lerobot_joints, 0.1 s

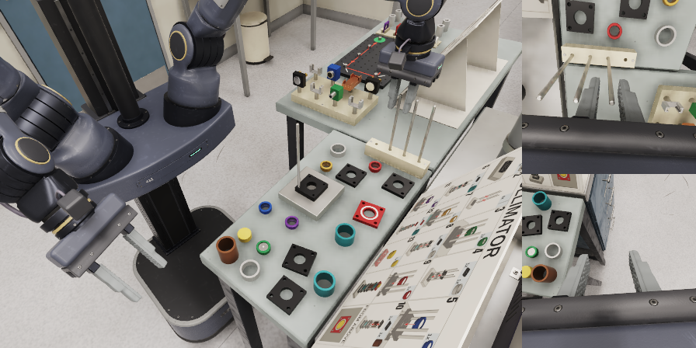R joints -16 14 -23 117 22 13 129, 510 -216 177, 60 22 -77, 35 -94 0, 48. L joints 5 35 -17 68 -10 72 81, 541 391 167, 0 0 -100, -99 -11 1, 22. Torso joints 584. Base. Camera 834 -220 630, -56 41 -72, 67 74 -9
{"right_j1.pos": -15.9, "right_j2.pos": 13.8, "right_j3.pos": -22.7, "right_j4.pos": 117.3, "right_j5.pos": 21.8, "right_j6.pos": 13.3, "right_j7.pos": 128.8, "right_grip.pos": 43, "left_j1.pos": 4.8, "left_j2.pos": 35.2, "left_j3.pos": -17.0, "left_j4.pos": 68.2, "left_j5.pos": -9.6, "left_j6.pos": 71.8, "left_j7.pos": 80.7, "left_grip.pos": 20, "t1.pos": 584.4, "forward.pos": 0.0, "left.pos": 0.0, "turn_left.pos": 0.0}

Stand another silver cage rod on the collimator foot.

{"right_j1.pos": -15.9, "right_j2.pos": 13.8, "right_j3.pos": -22.7, "right_j4.pos": 117.3, "right_j5.pos": 21.8, "right_j6.pos": 13.3, "right_j7.pos": 128.8, "right_grip.pos": 43, "left_j1.pos": 4.8, "left_j2.pos": 35.2, "left_j3.pos": -17.0, "left_j4.pos": 68.2, "left_j5.pos": -9.6, "left_j6.pos": 71.9, "left_j7.pos": 80.7, "left_grip.pos": 14, "t1.pos": 584.4, "forward.pos": -0.1, "left.pos": 0.1, "turn_left.pos": 0.0}
